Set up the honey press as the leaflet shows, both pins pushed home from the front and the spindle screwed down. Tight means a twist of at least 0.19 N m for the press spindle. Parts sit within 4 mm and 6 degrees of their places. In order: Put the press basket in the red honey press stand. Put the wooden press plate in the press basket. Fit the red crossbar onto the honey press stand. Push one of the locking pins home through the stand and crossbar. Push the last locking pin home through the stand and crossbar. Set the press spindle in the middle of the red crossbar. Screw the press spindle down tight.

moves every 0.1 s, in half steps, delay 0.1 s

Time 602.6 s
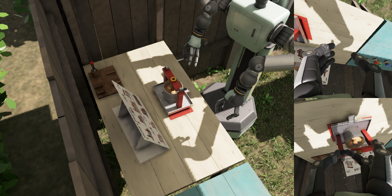C554 R550782530462587469537483409008t500486644i523580645m500512646r477578645e548694614 L591785430466591475559500419042t500531645i523471646m500471646r477471646e689709449

R498548501e486520480
R486536497e485520489
R478520493
R482506495
R493500500
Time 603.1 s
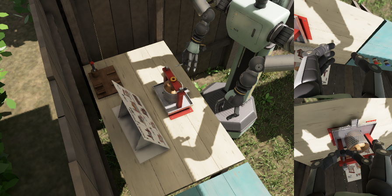C554 R549792529462587469537483409008t500486644i523580645m500512646r477578645e545699610 L591785430466591475559500419042t500531645i523471646m500471646r477471646e689709449

R499498503498500501500
hold
R501498502
hold
hold
R493494500498498501500
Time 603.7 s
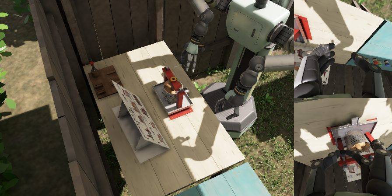C554 R547793529462587468537483409008t500486644i523580645m500512646r477578645e544699610 L591785430466591475559500419042t500531645i523471646m500471646r477471646e689709449

R485490496
R478490493499498503500
R475494493
R478498493
R482500495
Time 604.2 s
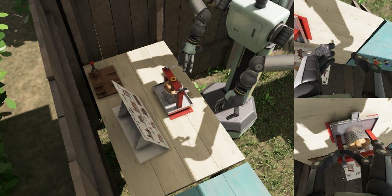C554 R542791527461586467539483409008t500486644i523580645m500512646r477578645e543700612 L591785430466591475559500419042t500531645i523471646m500471646r477471646e689709449

R488502496
R492504498
R492504498
R491500497
R487498495
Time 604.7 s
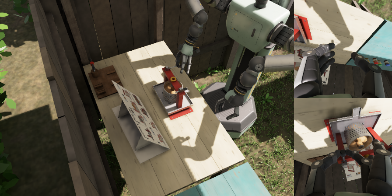C554 R539792525461586467539483409008t500486644i523580645m500512646r477578645e542702612 L591785430466591475559500419042t500531645i523471646m500471646r477471646e689709449

R481498494
R473496492e497504502
R465496488e497504502
R464496486e496508498
R468498488e495510496
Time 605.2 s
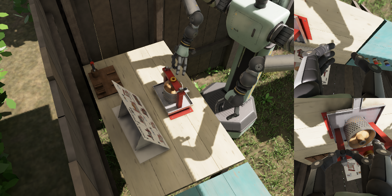C554 R531792522461586467539483409008t500486644i523580645m500512646r477578645e542703612 L591785430466591475559500419042t500531645i523471646m500471646r477471646e689709449

R482498495e496506498
Re497502499
R499498503498500501500
hold
Rt500523488m500464477
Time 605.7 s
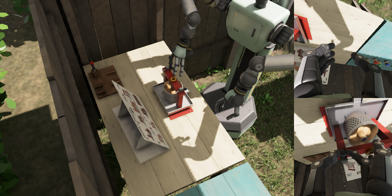C554 R528792521461586467539483410008t500486644i523580645m500512646r477578645e541704612 L592785430466591475559500419042t500531645i523471646m500471646r477471646e689709449

R498500501t500508497m500486495
Rt500499500m500500501
R497498499m500501500
hold
Rt500499500
Rt500497500m500501499
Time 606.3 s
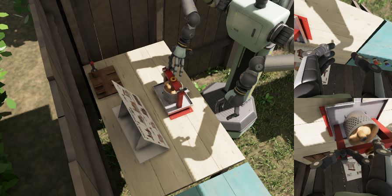C554 R528792521461586467539483409013t500484644i523580645m500515647r477578645e541704612 L591785430466591475559500419042t500531645i523471646m500471646r477471646e689709449

Rt500492500i500507496m500507499r500508496
R502498503t500489501i500513492m500509500r500514492
R511488509t500488501i500514492m500507500r500518488
R523476516t500490501i500513491m500503500r500513491
R527460518502494499500t500498501i500510492r500510493
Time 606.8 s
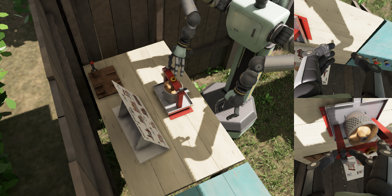C554 R528791521461586467539482409029t500476644i523591638m500523646r477590638e541704613 L591785430466591475559500419042t500531645i523471646m500471646r477471646e689709449

R521444512504488499500t500502500i500507494r500506496
R488438504509474499500i500505496r500504497e513480525
R449442496513462498500t500498500m500504500r500502498
R411460501518450498500m500505500
R390482513519442496500r500501499
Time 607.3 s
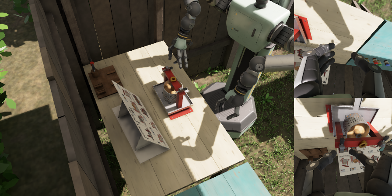C554 R527777523468588466555488418033t500474645i523603629m500524646r477602630e544699620 L592785430466591475559500419042t500531645i523471646m500471646r477471646e689709449

R382500530518440498500t500498500r500503497
R387514544517444500500
R395524553516450501500e481532484
R401530561514456500500e479538476
R407536566512462499500e482534474
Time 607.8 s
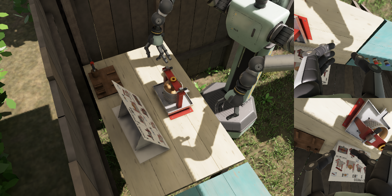C554 R497778531488594470589497455039t500471645i523603629m500528646r477601631e540705621 L591785430466591475559500419042t500531645i523471646m500471646r477471646e689709449

R411538571510468500500e482534471
R417538577510472500500
R421538583508476502500
R424534587507482503500e487538467
R430532589506486501500
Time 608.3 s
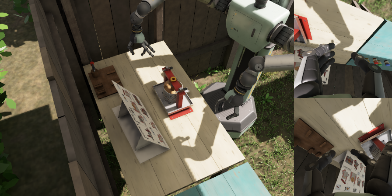C554 R472789552497597476599499483040t500471645i523603629m500528646r477601631e536714615 L591785430466591475559500419042t500531645i523471646m500471646r477471646e689709449

R439526588504490499500
R446516581503492501500
R464508561e491542465
R482500541499500503500e493536476
R495498521
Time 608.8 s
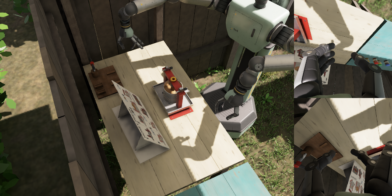C554 R456795574499598479600499492040t500471645i523603629m500528646r477600631e533724607 L591785430466591475559500419042t500531645i523471646m500471646r477471646e689709449

hold
hold
hold
hold
B502499500
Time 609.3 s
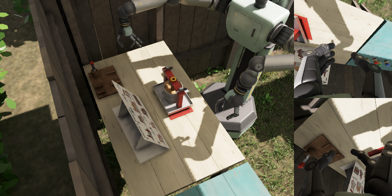C554 R455795576498598479600500492040t500471645i523603629m500528646r477600631e533726606 L591785430466591475559500419042t500531645i523471646m500471646r477471646e689709449

B508498500
B517495500
B527493501
B535490501
B541489501
